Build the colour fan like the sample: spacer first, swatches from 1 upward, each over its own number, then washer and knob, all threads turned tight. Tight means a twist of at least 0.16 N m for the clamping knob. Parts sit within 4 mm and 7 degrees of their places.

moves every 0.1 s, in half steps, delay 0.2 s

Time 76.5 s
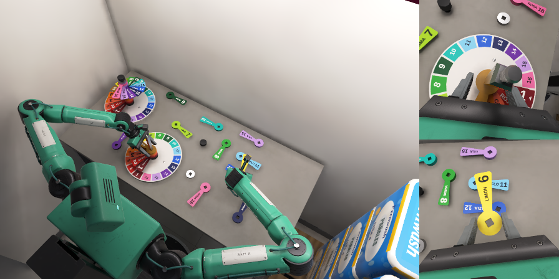C557 R530818407515584552596500472049e566742302 L425823441551584480464499407064e308754445

R385454538500466500500e479468572 L464462545
R384458536500468500500e475468577 L489474557500502500500
R387460537501468503500e470470577 L524494572500506500500
R387460537501466503500e467470575 L554508585500508500500
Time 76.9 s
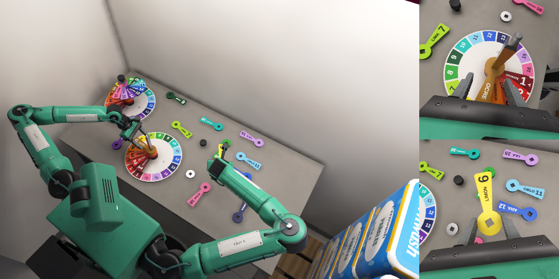C557 R506809415503584554600500496049e562736317 L418816450551583479464499407064e302755440

R387458537502466501500e461472577 L573520586502512501500
R386460535500466500500e460476576 L582526582502514501500
R386458535500468500500e454478578 L585530576502514501500
R384460536502468501500e450482578 L586534574502514501500
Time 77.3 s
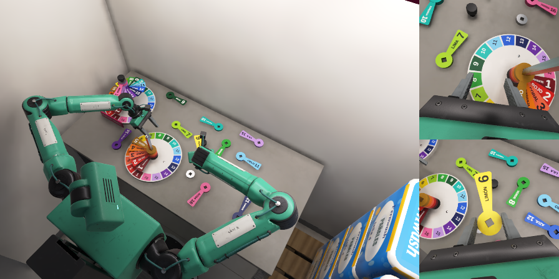C557 R485802423491584553599500517049e556731329 L430819466549584476457499410064e314752449

R384462536501466503500e447486574 L578536568503512499500
R384462536499466502500 L566538560503510499500
R382462535500470500500 L549536549
R382466535502474501500 L532532539500502500500
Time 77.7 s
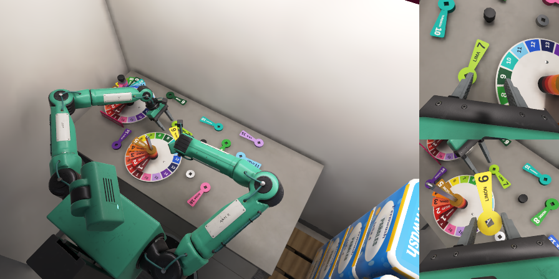C557 R458793432476584548590501543049e543725349 L448827484546584471448499415064e341755461

R387472533502480501500 L518524527
R397478531502486501500e428496562 L508516515
R416490525502492501500 L504506504503500499500
R435500519502496501500
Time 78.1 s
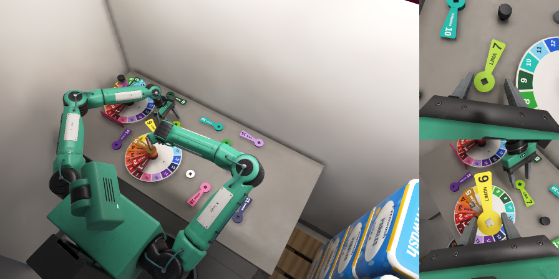C557 R435788440469584544583501556049e528724364 L453833491546584470447499415064e350759463

R459508511
R477510506
R490506502
hold
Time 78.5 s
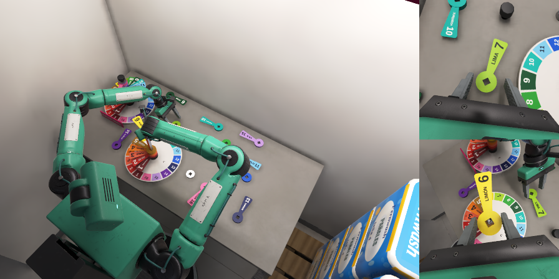C557 R424789443468584544582501557049e519725370 L453834491546584471447500415064e350760463

hold
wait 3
R503498495
hold
hold
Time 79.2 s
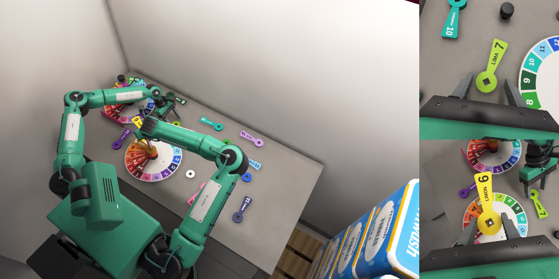C557 R424789443468584544582501557049e519725370 L453833491546584471447500415064e350759463

hold
R501500498500498500500 L504508497
R502506496500496500500 L507518499
R502512496 L507526499
R502516496 L505526498
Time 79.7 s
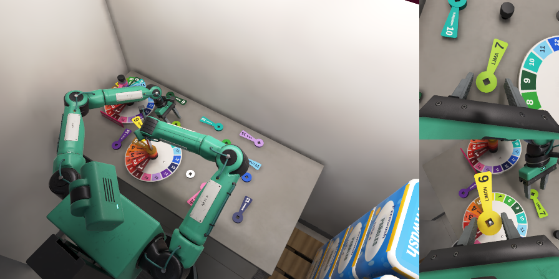C557 R424789443468584544582501558049e519725370 L453834491546584471447500415064e350760463

R499518497 L502522496500498500500
R499518497 L499512497500498500496
R500520496 L499506497
R500526496 L500502496500500500481
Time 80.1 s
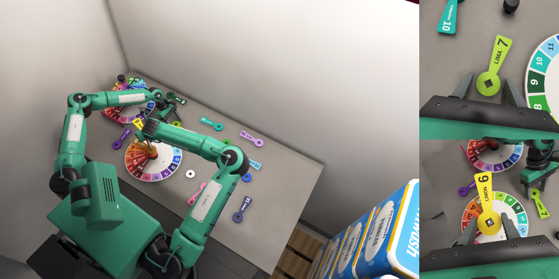C557 R424793443467584543581501559049e520728371 L454840491547584471448500415062e352763463

R502544496 L502498496
R502564496e496532513
R502580496e495538515 Le509496500
R502584496e494542517
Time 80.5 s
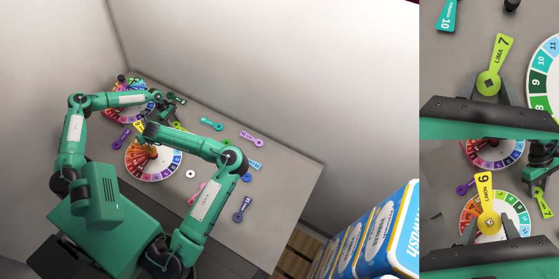C557 R424801443467584543581502559049e520732373 L454841491547584471448500415048e352764463

R502574496 L499498497502500501504
R502562496
R502544496
R502528496
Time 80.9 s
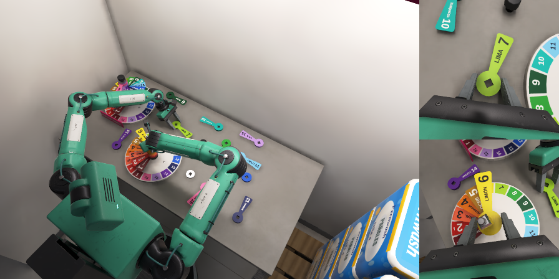C557 R424816443467584543581502559049e519738375 L454841491546584471448500415048e353762463

R502512496
R502502496500500500515
hold
hold
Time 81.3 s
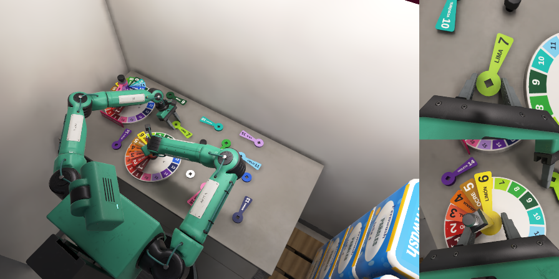C557 R424823443467584544581501559049e518743377 L454841491546584472448500415048e353762463

hold
L501498498500500500500
hold
hold
hold
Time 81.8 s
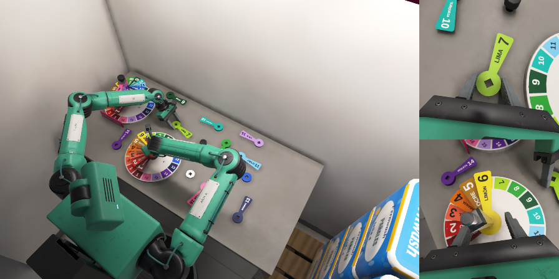C557 R424823443467584543581501559064e518743376 L454841491546584471448500415048e353762463

R508490488 L498484495
R517480479 L498468490500498500500
R540470473502504501500 L492444480500486500500
R563468473500508500500e546474463 L486432470500472500500
R588476486501520498500e551476456 L481428466502456501500
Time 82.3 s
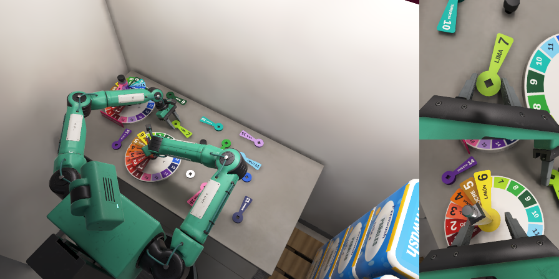C557 R426821441467584543581501559064e520742375 L454838491547584472448500415048e351761463

R601488499501534498500e547488459 L480436463500444500500
R602498511500548500500e539500468 L481446466500438500500
R597502517500556500500e526504479 L482450469500434500500
R589506520500558500500e514506489 L482454469500434500500
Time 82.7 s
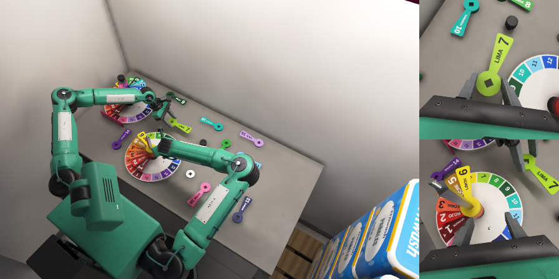C557 R445817439476584549590501543064e533737365 L449824483553584489480500402048e336747458

R584508520500556500500e507506495 L482454469500436500500e477462484
R584508520501558498500 L481456466500434500500e476498490
R585508522501558498500 L480454468500432500500e485502495
R585510522501560498500 L480454468501430498500e499488497
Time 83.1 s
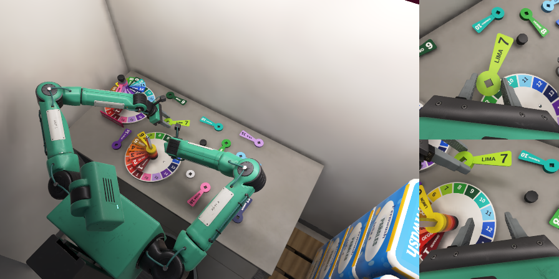C557 R463819443497584554600501503064e535738363 L446814477552584514526500403048e329738455

R588510522500560500500 L481454466501432498500e518476500
R586510521500558500500 L482456464500432500500e531470505
R585512522500558500500 L480456463500432500500e542464505
R583514522501558498500 L479456462500430500500e553462506
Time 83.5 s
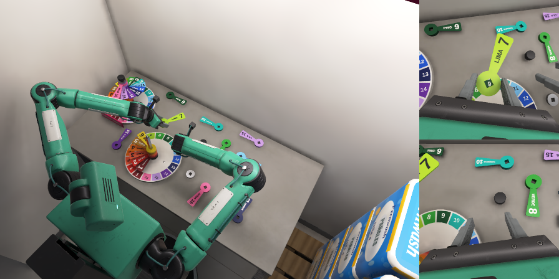C557 R481821449521584550592500461064e535740364 L441806470540584537568500427048e331734454

R583514522501558498500 L478456460498430499500e558458505
R581514521503558499500 L478458460498432499500e564456503
R583516522502556501500 L477460457497432501500e567456500
R581518521500546500500 L477460457499432502500e566458497
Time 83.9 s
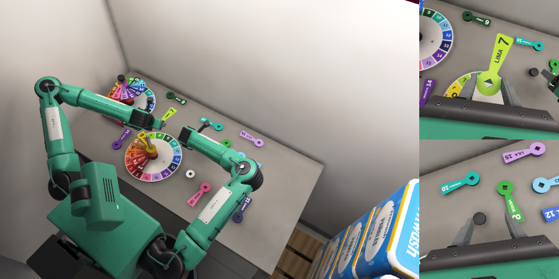C557 R499825454540584536568500426064e532744367 L436797463517584551595500468048e341726455

R580522520501538498500 L476460454499432502500e564458494
R571522515501526498500 L473464451499438502500e554452487
R557520511501514498500 L471470447498446499500e542456483
R539516506500506500500 L471484447498462499500
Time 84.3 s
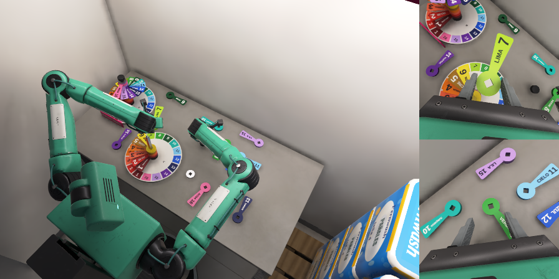C557 R516829459550584522541500409064e530750370 L431789455491584554599500516048e353716453

R522512505 L473500451497474501500
R510506503 L480508463499486502500
L488510476
L494506486
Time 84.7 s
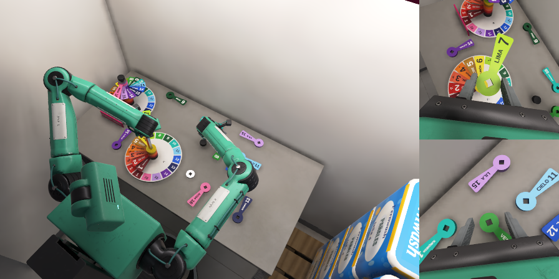C557 R523833461551584519536499407064e530753370 L425787445478584549592500540048e356712452

hold
hold
hold
R500512500 L501504498
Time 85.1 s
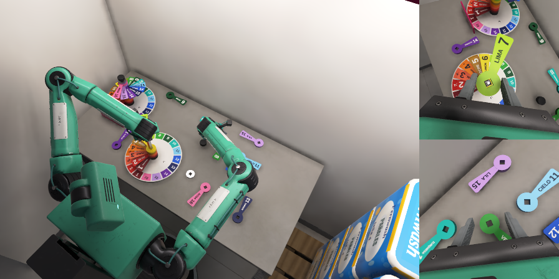C557 R523833461551584519537499407064e530753370 L424788443477584549591501541048e357713452

R499528502 L500510500500498500500
R497538501 L500514500
R497538501 L499516497
R498530499 L500518496
R501518498503500499496 L500518496
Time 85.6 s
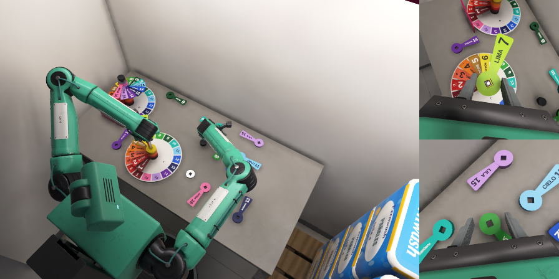C557 R523839461551584519537499407064e529757371 L424791443477584549591501542048e357714453

R502508496 L501518498
R500504496500500500482 L499522497
L500538496e518516509
L499556497e525524513
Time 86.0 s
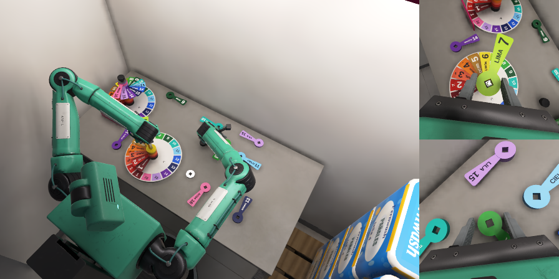C557 R523843462551584520537500407060e529759371 L424794443477584549591501542048e358716453

L501572498e529536517
R501498498500500500493 L500578496e530544520
R501498498500500500504 L500572496e529542517
R499496497 L500558496e521536515
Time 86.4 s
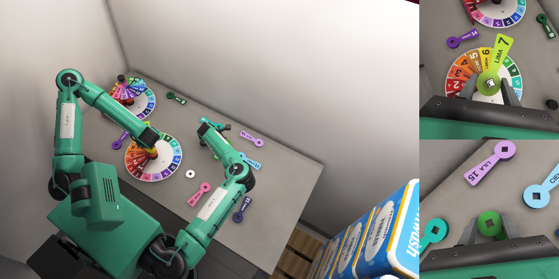C557 R523843462551584520537500407048e529759371 L424808443477584549591501542048e364723457

R496484496 L499540497e515526510
R489468495500498500500 L499524497
R471446490500490500500 L500510496
R453432487500478500500 L500502496501500498516
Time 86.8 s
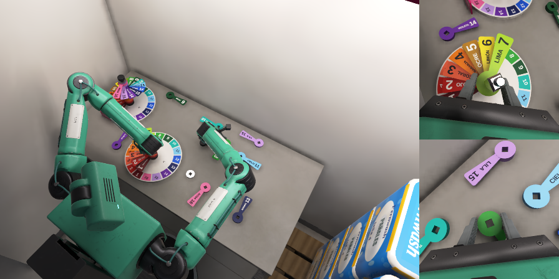C557 R522841462551584520537500407048e529757371 L424819443477584549591501542048e368728459

R442428486500462500500
R437436486500448500500
R442444486500438500500
R446452487500434500500e531464464 L502496496
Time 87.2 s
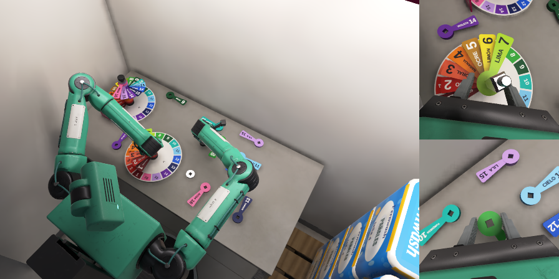C557 R512828460546584530555500417048e533747367 L424820443477584549591500542064e368729459

R450458488500432500500e532472462 L503484495
R450460488500430500500e529478465 L504466493
R448462487500430500500e529484465 L499446506
R446460487500430500500e524488470 L492430530
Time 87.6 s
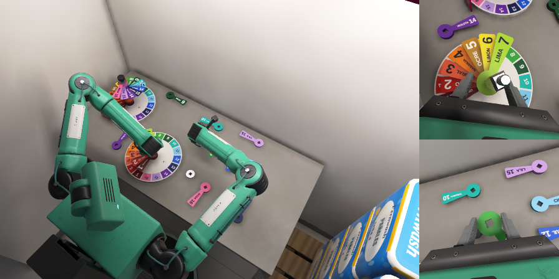C557 R501819457527584548587500451048e539740359 L424818443477584549591500542064e368727459

R446462487500430500500e524492470 L478426567
R445462488500430500500 L468430596501500503500
R445466488498430499500 L460436614
R444466487498428499500 L460442621e413502481
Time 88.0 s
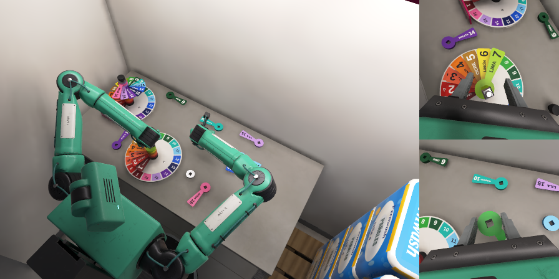C557 R492812455504583555600500494048e543738354 L423806449478584549591500542064e357722456

R445466486500428500500 L459448622e428504482
R445466484500428500500 L461448622
R445468484500430500500 L459450622
R443470485500428500500 L458452624e462534499
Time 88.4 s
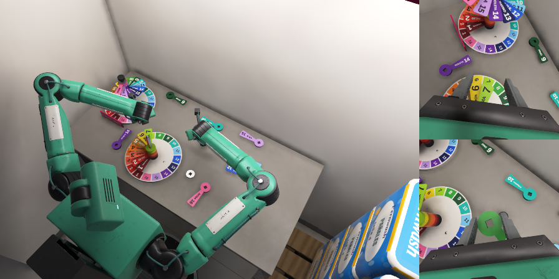C557 R478804453473584548587500549048e546741351 L414793477477584549591501542064e335723452

R443470485500428500500 L458454624
R443470485500428500500 L459454622
R444470483500430500500 L464454612
R444470483500430500500 L469456601
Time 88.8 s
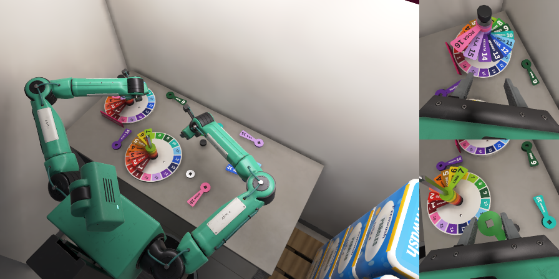C557 R468798451455584532557500582048e544747355 L406785500477584548591500541064e329727451

R444472483500430500500 L475460581
R442474482500430500500 L482464563e521488504
R442476482500430500500 L488474541
R442476482500432500500 L495482522
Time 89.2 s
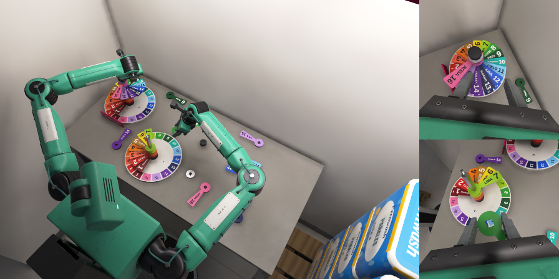C557 R455792447445583502504500600048e532752368 L399776524478584549591500541064e330727451

R437478482500434500500 L498490508
R433480482500436500500
R429484480500446500500
R429490480500456500500
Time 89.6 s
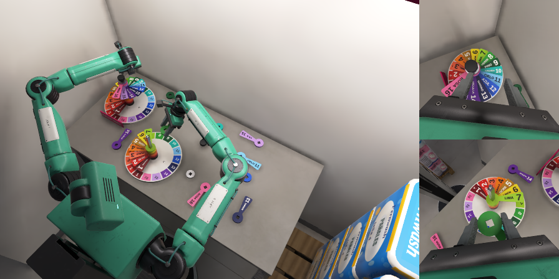C557 R444788445449583478462500592048e520752377 L397773529478584549591500541064e331726451

R436502481501470498500
R445512484501482498500e451498518
R463516488500492500500
R477512493
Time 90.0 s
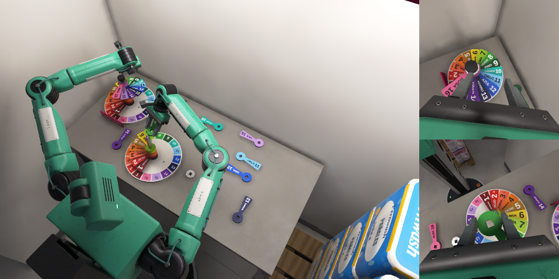C557 R429786442458583463434500575048e504751385 L397773529478584549591500541064e331726451

R489506495
hold
hold
hold
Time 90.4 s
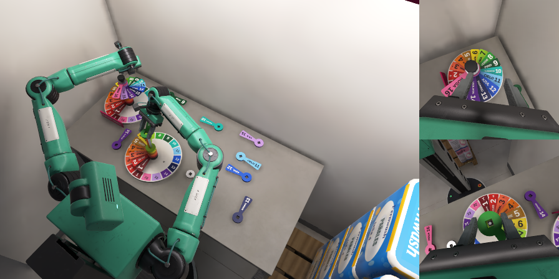C557 R423789440460583461431500572048e500751386 L397773529478584550591500541064e331726451

R502502496500498500500
R503508495
R503514495
R502518496
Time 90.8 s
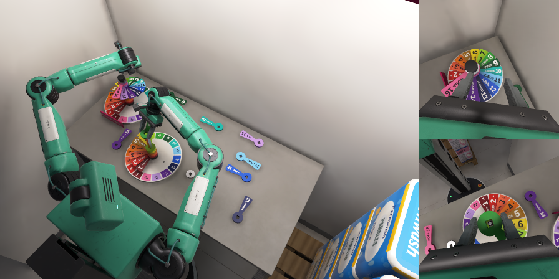C557 R424790440460583461430500572048e500752386 L397773529478584550591500541064e331726451

R502520496
R500522496
R500526496
R499534497 L501500498
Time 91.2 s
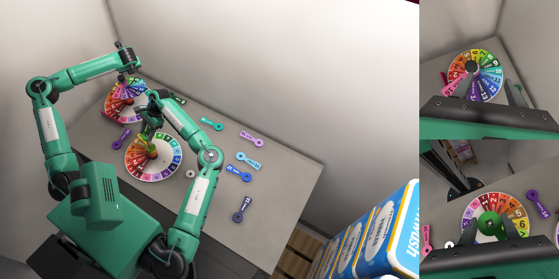C557 R424794440460583461430501572048e501754386 L397773529478584550591500541064e331726451

R502556496 L509508500
R502574496 L520522505
R502580496 L539544515500498500500
R502570496 L558566522
